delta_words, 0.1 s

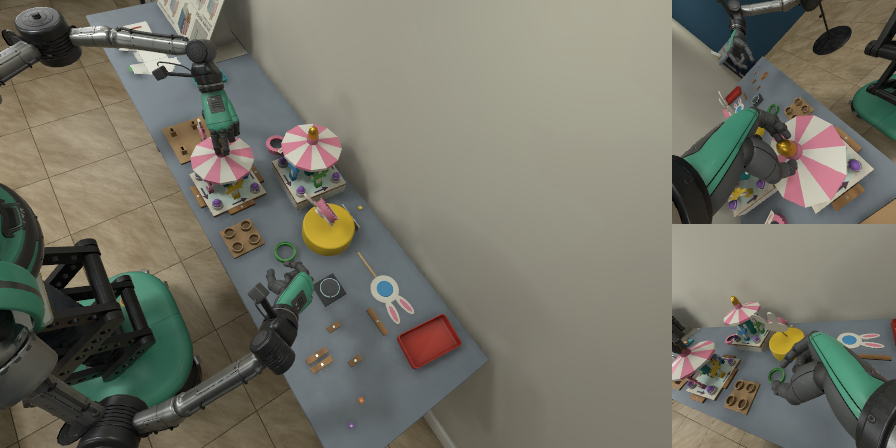R -25 760 313, -44 61 66, 84 0 55, 12, tips 15 27 124, 15 66 125, 6 44 74, -10 40 66, -21 39 60. L -210 763 658, -1 100 1, -40 -2 92, 34, tips 15 -22 124, 24 -71 125, 6 -72 125, -10 -40 66, -22 -39 60. Base. Camera 950, 11 86 49, 99 -13 0

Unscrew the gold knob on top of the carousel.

R down 1 tipaway 0 close 1t500500499i500501500m500500500r500500500l500500500 L down 1 near 1 cw 27 open 1t500500500i500500500m500500500r500500500l500500500 B500500500
